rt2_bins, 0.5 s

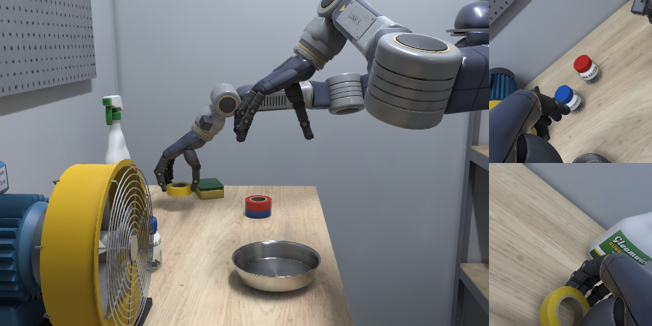R 743 -248 57, 0 0 -100, 100 -6 0, 55, tips 15 13 124, 21 83 125, 4 83 125, -13 77 122, -28 79 109. L 512 39 238, 0 0 -100, -100 0 0, 96, tips 15 12 123, 21 -106 124, 4 -106 125, -13 -107 122, -28 -104 102. Camera 511 935 396, 6 -97 -23, -100 -6 -1

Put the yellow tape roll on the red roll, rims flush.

0 50 145 154 127 128 130 149 128 128 128 128 128 128 128 128 128 128 128 128 128 128 128 128 128 128 128 128 128 0 128 128 128 128 128 128 128 128 128 128 128 128 128 128 128
